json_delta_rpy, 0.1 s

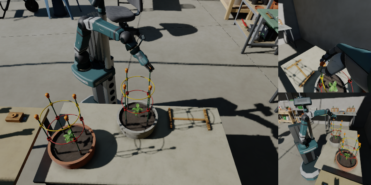R -27 639 1142, -48 29 -83, 54 84 -2, 13, tips 15 30 124, 23 58 125, 7 58 125. Base. Camera 758 1222 1911, -53 -46 -71, -67 75 2

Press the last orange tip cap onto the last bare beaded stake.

{"arm": {"position": {"x": 0.0, "y": -0.3, "z": -0.2}, "grip": 0.00}}
